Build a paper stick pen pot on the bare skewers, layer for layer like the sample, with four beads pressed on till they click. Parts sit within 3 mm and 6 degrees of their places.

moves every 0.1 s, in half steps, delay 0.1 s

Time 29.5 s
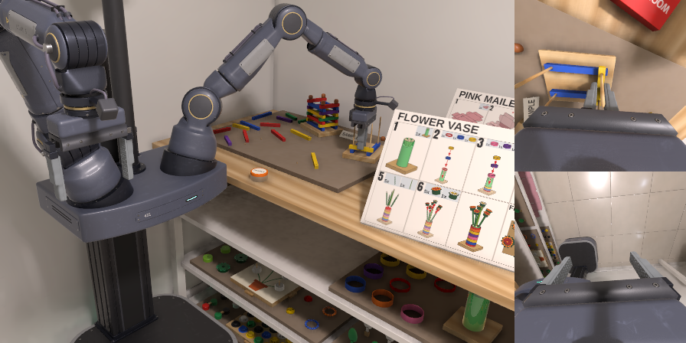C522 R434585437500600500429500430110e379515492 L586636625500600500450500413011e522535609

L499498501500500500517
hold
hold
L497498500
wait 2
L497480500
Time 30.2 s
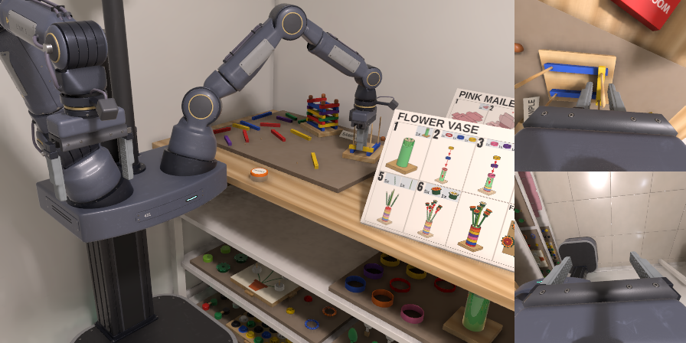C522 R434585437500600500429500430110e379515492 L586636625500600500450500413028e522535609

L497450500
L497418503
L492402506
L476404516500502500500
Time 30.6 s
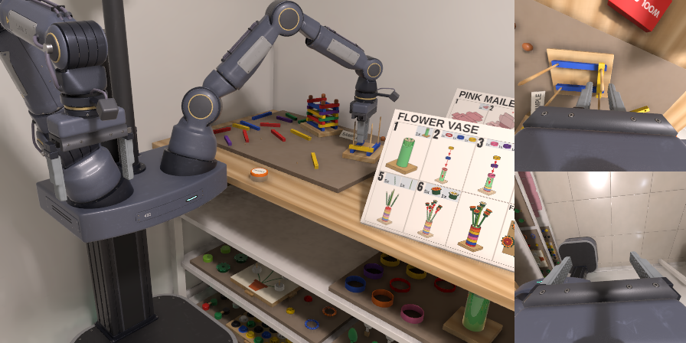C522 R434585437500600500429500430110e379515492 L586625625500600500450500413028e516530609

L451422536500504500500
L428446556501504501500
L419470563501504501500
L414486567500504500500
